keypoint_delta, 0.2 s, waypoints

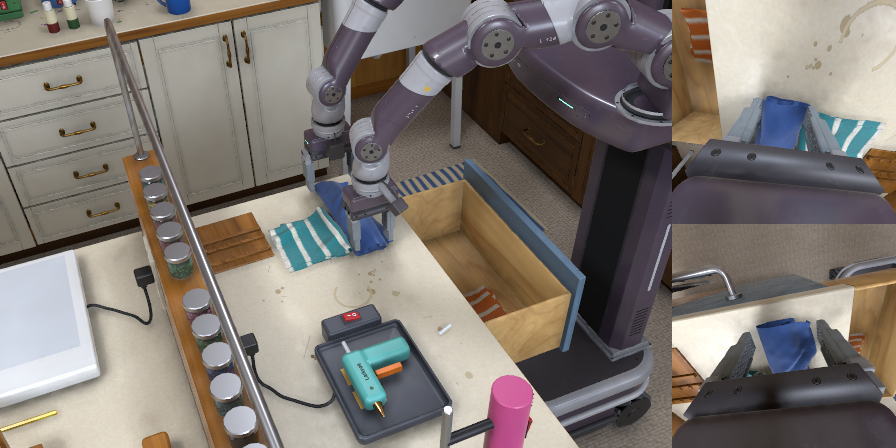R -52 948 1281, 0 100 1, 93 0 38, 87. L 27 949 1086, 1 100 0, -93 1 -38, 59. Base. Camera 1780, -3 64 77, 100 4 0

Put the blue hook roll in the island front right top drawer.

R500509499499500501499500501 L500507500 B500500500
